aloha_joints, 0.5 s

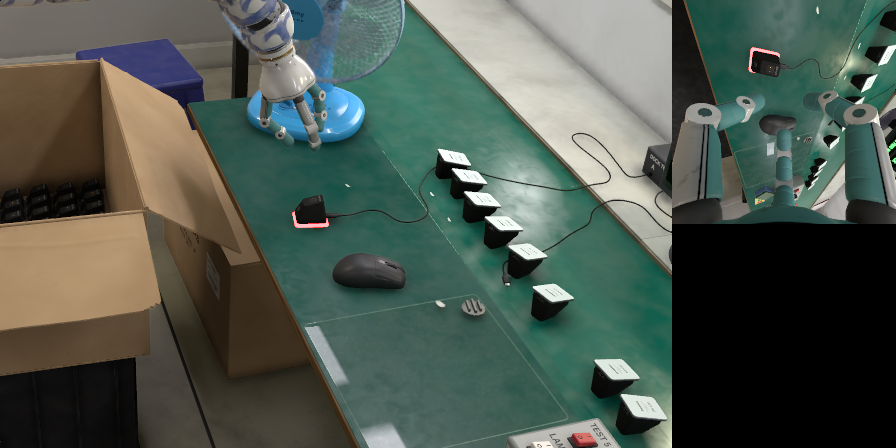R joints 75 24 -24 2 154 22 -131, 755 -756 174, 18 -31 -93, 25 -90 34, 46, tips 0 -31 147, 27 15 147, -27 15 147. Torso joints 705. Camera -745 -1381 1088, 78 29 -56, 39 -92 7
[1.305, 0.411, -0.412, 0.028, 2.693, 0.383, -2.287, 0.32, 0.000, -0.031, 0.147, 0.027, 0.015, 0.147, -0.027, 0.015, 0.147, 0.705]

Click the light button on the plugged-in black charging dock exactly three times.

[1.270, 0.422, -0.393, 0.008, 2.707, 0.356, -2.520, 0.33, 0.000, -0.031, 0.146, 0.027, 0.015, 0.146, -0.027, 0.015, 0.146, 0.706]
